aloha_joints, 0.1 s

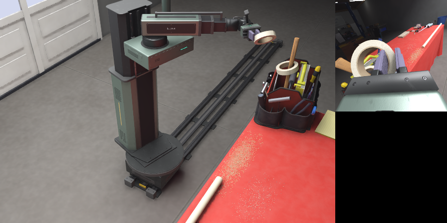R joints -48 49 49 -97 -80 -85, 538 275 382, 85 -52 12, -51 -85 -7, 21. Torso joints 801. Base. Camera 1522 -1159 1233, -60 51 -62, 65 76 -1
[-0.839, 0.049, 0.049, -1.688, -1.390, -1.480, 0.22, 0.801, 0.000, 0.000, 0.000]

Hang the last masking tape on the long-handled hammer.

[-0.854, 0.059, 0.059, -1.706, -1.405, -1.479, 0.00, 0.801, 0.000, 0.000, 0.000]
